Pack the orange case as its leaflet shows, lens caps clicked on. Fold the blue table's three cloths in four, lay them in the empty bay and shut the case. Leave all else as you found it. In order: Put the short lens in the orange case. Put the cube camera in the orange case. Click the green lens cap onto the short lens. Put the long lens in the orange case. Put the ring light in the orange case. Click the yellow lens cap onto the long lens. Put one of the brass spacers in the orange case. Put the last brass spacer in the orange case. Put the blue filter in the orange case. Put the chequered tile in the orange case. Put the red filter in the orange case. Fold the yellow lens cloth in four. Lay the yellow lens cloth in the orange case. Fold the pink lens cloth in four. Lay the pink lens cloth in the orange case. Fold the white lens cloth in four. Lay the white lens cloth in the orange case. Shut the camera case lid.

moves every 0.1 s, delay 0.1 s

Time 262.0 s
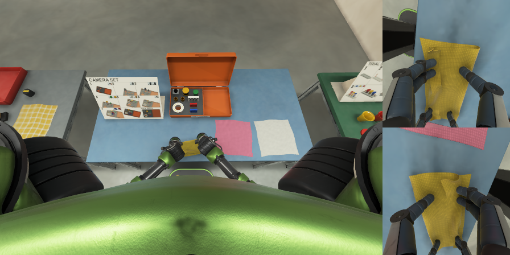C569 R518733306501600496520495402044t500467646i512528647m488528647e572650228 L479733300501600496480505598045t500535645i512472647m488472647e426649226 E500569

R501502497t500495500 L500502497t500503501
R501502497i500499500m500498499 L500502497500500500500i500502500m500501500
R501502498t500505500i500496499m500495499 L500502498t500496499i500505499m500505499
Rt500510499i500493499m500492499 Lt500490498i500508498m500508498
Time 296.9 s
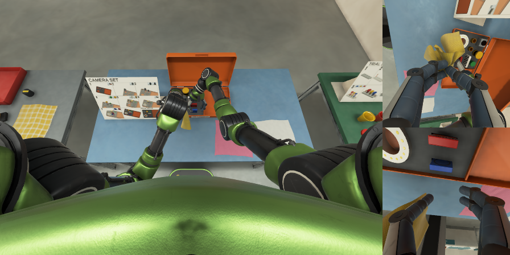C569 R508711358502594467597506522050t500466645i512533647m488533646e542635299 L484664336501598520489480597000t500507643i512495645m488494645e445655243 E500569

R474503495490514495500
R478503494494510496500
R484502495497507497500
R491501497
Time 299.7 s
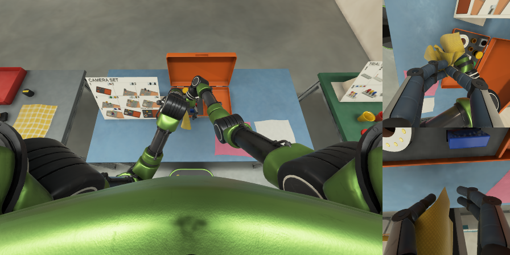C569 R496716347503589455600500506040t500471646i512528647m488529647e538636296 L484664336501598520489480597000t500507643i512495645m488494645e445655243 E500569

hold
hold
hold
hold
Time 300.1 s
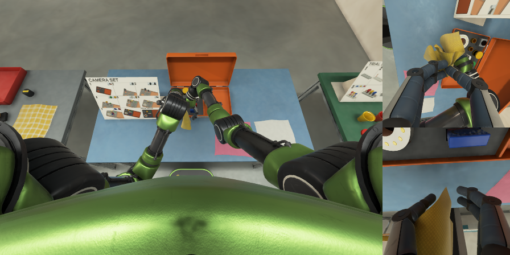C569 R496716346503589454600500506040t500471646i512528647m488529647e538636296 L484664336501598520489480597000t500507643i512495645m488494645e445655243 E500569

Rt500505500i500495500m500495500
hold
Rt500505500i500495500m500495500
Rt500505500i500495500m500495500
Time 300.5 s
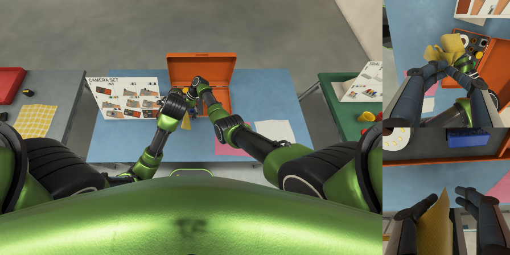C569 R496716346503589454600500506031t500476645i512524647m488524647e538636296 L484664336501598520489480597000t500507643i512495645m488494645e445655243 E500569

Rt500505500i500495500m500495500
Rt500505500i500495500m500495500
Rt500505500i500495500m500495500
Rt500505500i500495500m500495500
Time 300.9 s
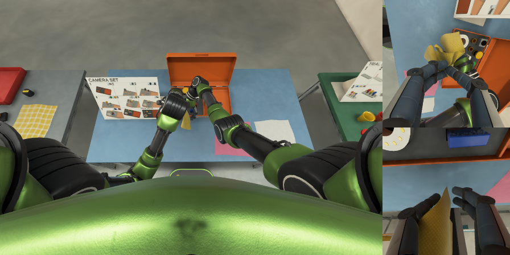C569 R496716346503589454600500506019t500482646i512518647m488518647e538636296 L484664336501598520489480597000t500507643i512495645m488494645e445655243 E500569

Rt500505500i500495500m500495500
Rt500505500i500495500m500495500
Rt500505500i500495500m500495500
Rt500505500i500495500m500495500
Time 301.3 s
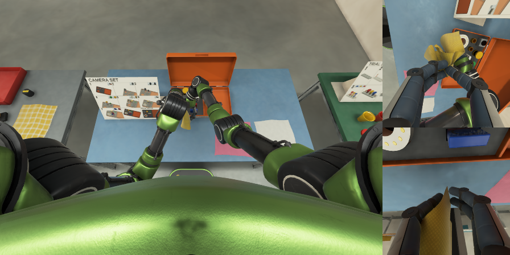C569 R496716347503589454600500506009t500487646i512513647m488513647e538636296 L484664336501598520489480597000t500507643i512495645m488494645e445655243 E500569

Rt500505500i500495500m500495500
Rt500505500i500495500m500494500
Rt500505500i500495500m500494500
Rt500505500i500495500m500494500
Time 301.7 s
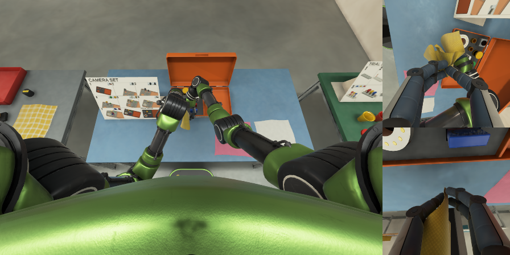C569 R496716346503589454600500506000t500494646i512507647m488507647e538636296 L484664336501598520489480597000t500507643i512495645m488494645e445655243 E500569

Rt500505500i500494500m500494500
Rt500503498i500498499m500496498
Rt500510496i500493497m500491496
Rt500515493i500489495m500487494
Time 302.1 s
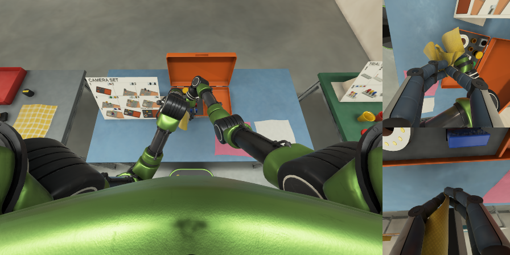C569 R496716346503589454600500506000t500494647i512505648m488506648e538636296 L484664336501598520489480597000t500507643i512495645m488494645e445655243 E500569

Rt500517492i500487495m500486494
hold
hold
Ri500489494
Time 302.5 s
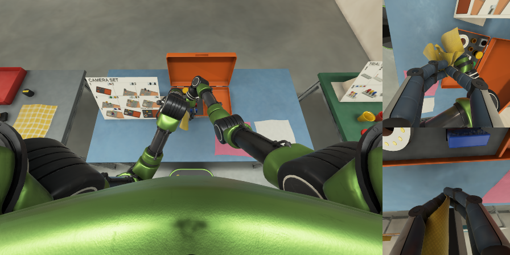C569 R496716347503589454600500506000t500495646i512503647m488506648e538636296 L484664336501598520489480597000t500507643i512495645m488494645e445655243 E500569

hold
hold
hold
hold
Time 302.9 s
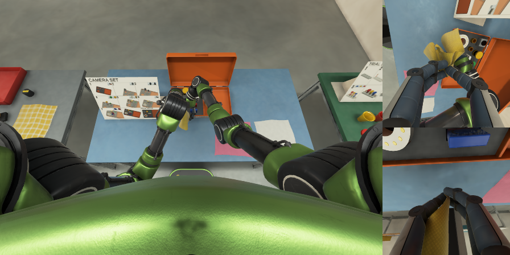C569 R496716347503589454600500506000t500495646i512503647m488506648e538636296 L484664336501598520489480597000t500507643i512495645m488494645e445655243 E500569

hold
hold
hold
hold
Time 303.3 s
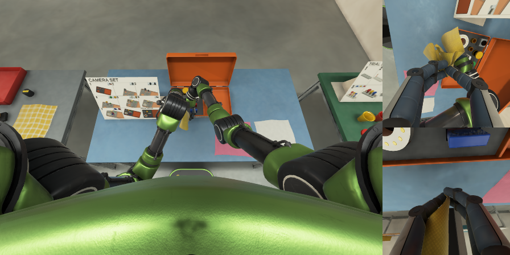C569 R496716347503589454600500506000t500495646i512503647m488506648e538636296 L484664336501598520489480597000t500507643i512495645m488494645e445655243 E500569

hold
hold
R504498498502502500500 L500500498
R508496497504504499500
R515494495507508498500 L499501496500500499500
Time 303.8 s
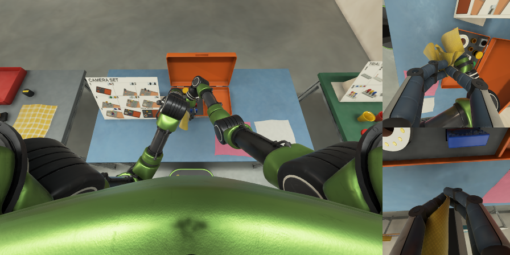C569 R497716346502590456600499504000t500495646i512503647m488506648e539638293 L484664336501598520489480597000t500507643i512495645m488494645e445655243 E500569

R520491494509510497500 L499501495
R524489493510512496500 L499502495500499499500
R525488492511513496500 L499502495
R525487492510513496500 L498502495500499499500
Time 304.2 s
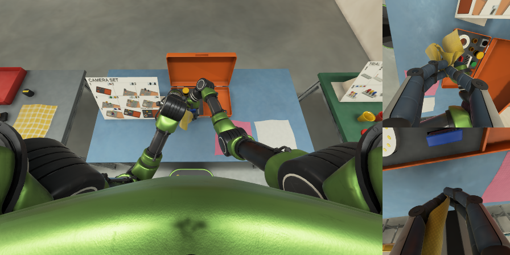C569 R503713345501593463600497494000t500495646i512503647m488506648e543644285 L484664335502598520488480597000t500507643i512495645m488494645e445655242 E500569

R524486491510512496500 L498502495500499499500
R523484490509512497500 L498502495
R522484489509512497500 L498502495500499499500
R521483489509512498500 L498502494500499499500
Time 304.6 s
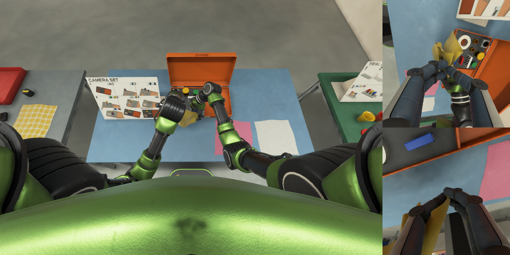C569 R510709343500596474598494480000t500495646i512503647m488506648e548650272 L483665334503598520487481597000t500507643i512495645m488494645e444655241 E500569

R520483488508511498500 L498502494500499499500
R520482488508511498500 L498502494500499499500
R519482488507510498500 L498502495500499499500
R518481488507510499500 L498502495500499499500
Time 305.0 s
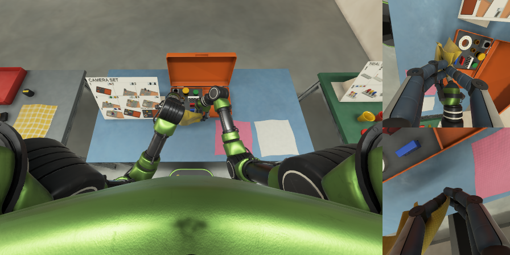C569 R516704340499598483595495468000t500495646i512503647m488506648e551653261 L483666332504598520486481597000t500507643i512495645m488494645e442654239 E500569

R518481488507510499500 L498503495500499499500
R518481487507511499500 L498503495500499499500
R517480487507511499500 L498502495500499499500
R516480487508510499500 L498502495500499499500
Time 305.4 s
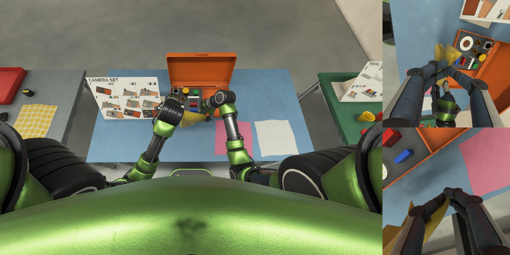C569 R522698337499600490590497457000t500496646i512503647m488505648e554654252 L482667331505598520484481597000t500507643i512495645m488494645e441654237 E500569

R516479488508510500500 L498502495500499499500
R515478489508510500500 L498502494500499499500
R514477489508510501500 L498502494500499499500
R512476489508509501500 L498502495500499499500
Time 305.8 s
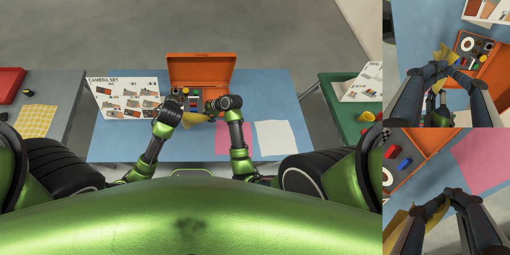C569 R527692334498600499585501447000t500496646i512503647m488505648e555655243 L481668330506598520483481597000t500507643i512495645m488494645e440654236 E500569

R510475489508509502500 L498502495500499499500
R509475490508509502500 L498502495499499499500
R508474490508509502500 L498502495499499499500
R506474491508508502500 L498502495500499499500
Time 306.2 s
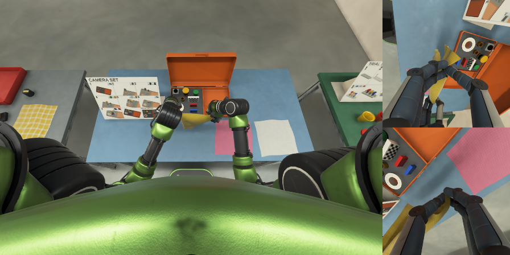C569 R530683331496600509578508439000t500496646i512503647m488505648e557654233 L481669329507598519482482597000t500507643i512495645m488494645e439654234 E500569

R505473491508508503500 L498502495500499499500
R505473491508508503500 L497502494500499499500
R505473491508507503500 L498502494500499499500
R504477492507506503500 L498502495500499499500
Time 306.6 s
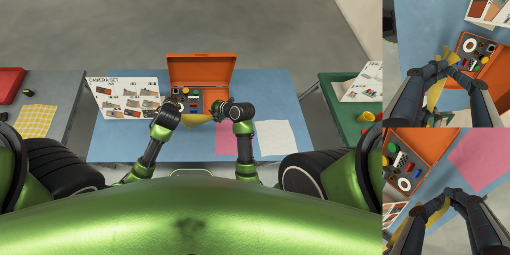C569 R532676329495598517573515434000t500496646i512503647m488506648e557653228 L480669327508598519481483597000t500507643i512495645m488494645e439654233 E500569

R503482494506505502500 L498502496500499499500
R502488496 L499501497
hold
hold
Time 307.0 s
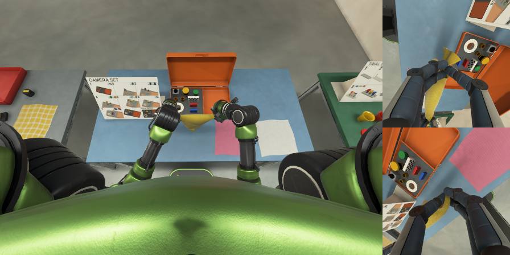C569 R534669331493597523569521431000t500496646i512503647m488506648e558651227 L481669330508598519480483596000t500507643i512495645m488494645e439652235 E500569

hold
hold
hold
hold
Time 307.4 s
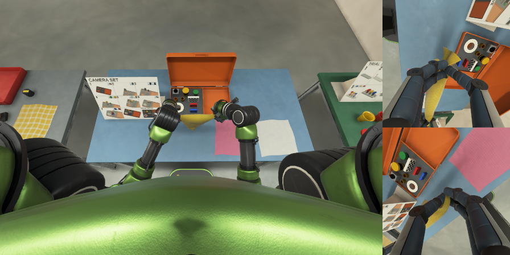C569 R533670328493597523569521431000t500496646i512503647m488506648e558652223 L480670327508598519479483596000t500507643i512495645m488494645e438654232 E500569

hold
hold
hold
R499499499 L500500499
R498497499 L501503499500500499500
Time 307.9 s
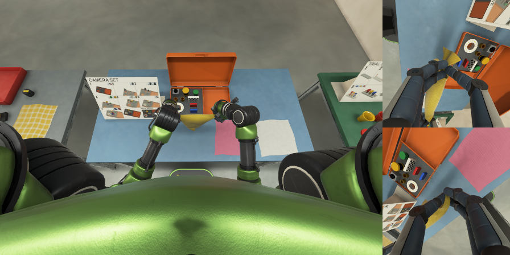C569 R533670328493597523569521431000t500496646i512503647m488506648e558652223 L480670327508598519479483596000t500507643i512495645m488494645e438654232 E500569

R495494499501499501500 L502507499499500499500
R492490499502498501500 L503512498499500498500
R489486499503497502500 L504516498498501498500
R487484499503497502500 L505519497498501497500
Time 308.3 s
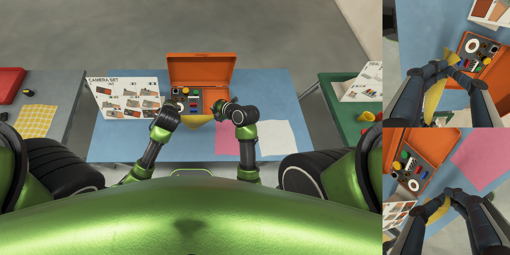C569 R531668328493597524570522432000t500496646i512503647m488506648e558652224 L481673326510598518479484597000t500507643i512495645m488494645e437654231 E500569

R487483499503497502500 L506520497498501497500
R487483500503497502500 L507521498498500496500
R487482500503497502500 L507521498
R486483500503496502500 L506521498499500497500
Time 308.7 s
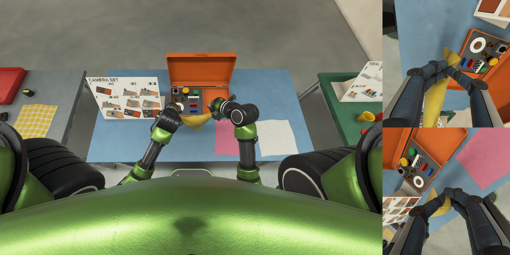C569 R527662328489596527572526436000t500496646i512503647m488506648e558653226 L483680326513598516479487597000t500507643i512495645m488494645e437653230 E500569

R486482500504496502500 L506521497498501497500
R486482500504496502500 L506521497498501496500
R486482499504497502500 L506522497498501496500
R487483499503497502500 L506522497498501496500
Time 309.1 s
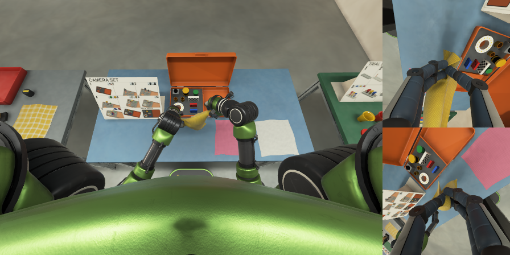C569 R522657328486594531574530440000t500496646i512503647m488506648e559653228 L485687325517598513480490597000t500507643i512495645m488494645e436653228 E500569

R487483499503497502500 L506521498
R489485500503497502500 L506518498499500497500
R491488500 L505514498499500498500
R494492499
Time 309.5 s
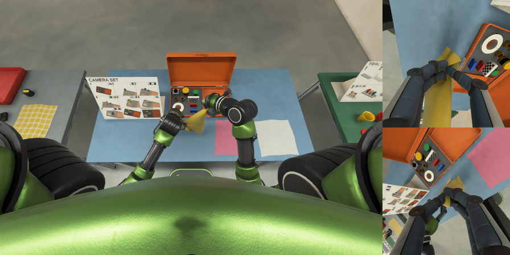C569 R520651332484593533575533443000t500496646i512503647m488506648e560652233 L488691328520597512480492598000t500507643i512495645m488494645e437651231 E500569

L501504499
hold
hold
hold
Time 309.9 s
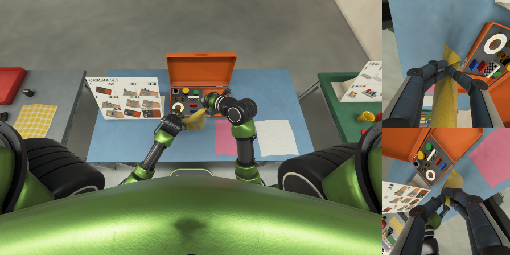C569 R518651329483593533575534443000t500496646i512503647m488506648e559654231 L487694325521597511480493598000t500507643i512495645m488494645e436653228 E500569

hold
hold
hold
Lt500496499i500503499m500504499
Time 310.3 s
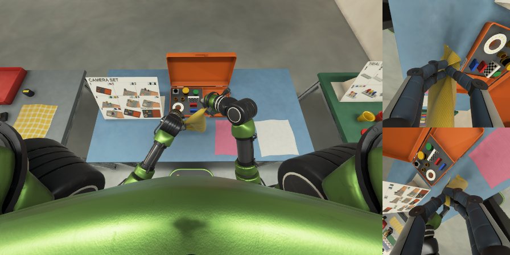C569 R518651329483593533575534443000t500496646i512503647m488506648e559654231 L487694325521597511480493598000t500507643i512495645m488494645e436653228 E500569

Lt500505500i500495500m500495500
Lt500518502i500481501m500482501
Lt500526502i500475501m500474501
Lt500522501i500478501m500478501
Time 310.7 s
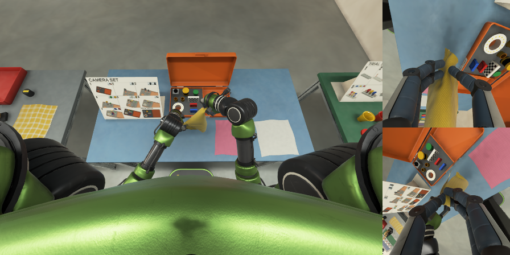C569 R518651329483593533575534443000t500496646i512503647m488506648e559654231 L487694325521597511480493598016t500517645i512485646m488484646e436653228 E500569

Lt500512500i500487500
hold
hold
hold
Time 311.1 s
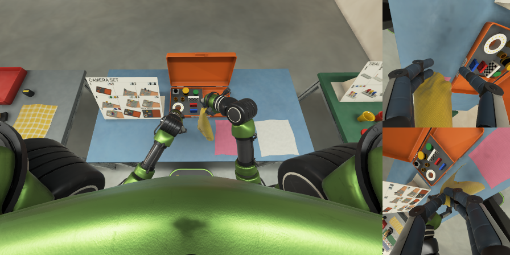C569 R518651329483593533575534443000t500496646i512503647m488506648e559654231 L487694325521597511480493598049t500534645i512468647m488467647e436653228 E500569

hold
hold
hold
hold
